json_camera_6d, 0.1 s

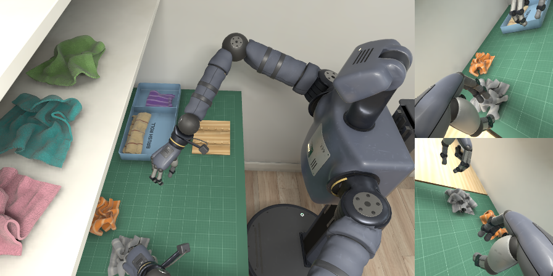R -152 143 1054, -13 71 69, -72 41 -55, 30, tips 15 25 124, 24 69 126, 6 69 125, -10 40 66, -21 39 59. L -177 371 884, 2 52 85, 73 57 -36, 29, tips 15 -25 124, 23 -69 125, 7 -70 125, -10 -40 66, -22 -39 59. Base. Camera 1840, 0 -63 -78
{"right": {"position": [-0.152, 0.143, 1.054], "rotation": [0.680, 0.571, -0.460, -0.722, 0.412, -0.555], "gripper": 0.030, "thumb": [0.015, 0.025, 0.124], "index": [0.024, 0.069, 0.126], "middle": [0.006, 0.069, 0.125], "ring": [-0.010, 0.040, 0.066], "little": [-0.021, 0.039, 0.059]}, "left": {"position": [-0.177, 0.371, 0.884], "rotation": [0.680, -0.633, 0.371, 0.733, 0.575, -0.364], "gripper": 0.029, "thumb": [0.015, -0.025, 0.124], "index": [0.023, -0.069, 0.125], "middle": [0.007, -0.070, 0.125], "ring": [-0.010, -0.040, 0.066], "little": [-0.022, -0.039, 0.059]}, "base": [0.000, 0.000, 0.000]}

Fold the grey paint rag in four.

{"right": {"position": [-0.156, 0.166, 1.040], "rotation": [0.735, 0.528, -0.425, -0.668, 0.455, -0.589], "gripper": 0.030, "thumb": [0.015, 0.025, 0.124], "index": [0.024, 0.069, 0.126], "middle": [0.006, 0.069, 0.125], "ring": [-0.010, 0.040, 0.066], "little": [-0.021, 0.039, 0.059]}, "left": {"position": [-0.178, 0.374, 0.883], "rotation": [0.680, -0.630, 0.376, 0.733, 0.572, -0.369], "gripper": 0.030, "thumb": [0.015, -0.025, 0.124], "index": [0.023, -0.069, 0.125], "middle": [0.007, -0.070, 0.125], "ring": [-0.010, -0.040, 0.067], "little": [-0.021, -0.040, 0.059]}, "base": [0.000, 0.000, 0.000]}
